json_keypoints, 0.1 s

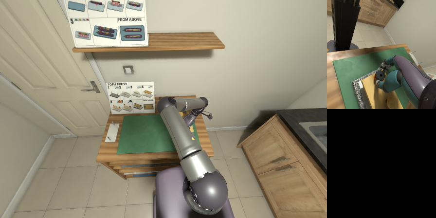R 483 -65 119, 1 -1 -100, -59 81 -1, 26, tips 13 26 124, 24 67 125, 5 67 125, -10 42 56, -22 42 51. Base. Camera 21 150 933, 63 -3 -77, -5 -100 0
{"arm": {"points": [482.3, -64.0, 239.4, 496.6, -83.7, 119.7, 469.7, -46.8, 119.2], "thumb": [12.7, 26.1, 124.1], "index": [24.1, 67.0, 125.4], "middle": [5.4, 66.6, 124.9], "ring": [-10.0, 42.0, 56.1], "little": [-21.9, 41.6, 51.1]}, "base": [0.0, 0.0, 0.000]}

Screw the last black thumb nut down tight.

{"arm": {"points": [480.9, -66.2, 239.9, 481.2, -81.2, 119.8, 481.7, -50.6, 119.9], "thumb": [18.0, 47.1, 118.2], "index": [23.0, 56.9, 122.6], "middle": [5.6, 59.7, 122.5], "ring": [-10.0, 42.9, 56.1], "little": [-21.5, 41.6, 51.0]}}
